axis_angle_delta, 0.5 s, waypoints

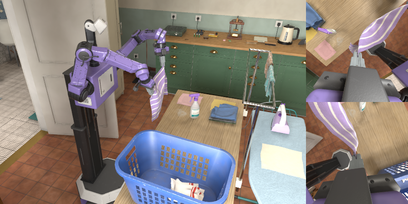R 463 -18 1206, 13 41 -90, 96 -29 1, 2. L 455 248 1292, 13 -14 -98, -76 -65 -1, 2. Base. Camera 962 -1373 2032, -29 80 -53, 94 33 -1

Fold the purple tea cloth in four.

right position: -2.7 -0.8 2.4; rotation: -0.83 0.16 0.54 14.5; gripper: 0.0
left position: -2.3 1.2 -1.8; rotation: 0.26 0.10 -0.96 20.3; gripper: 0.0
base: 0.0 0.0 0.1
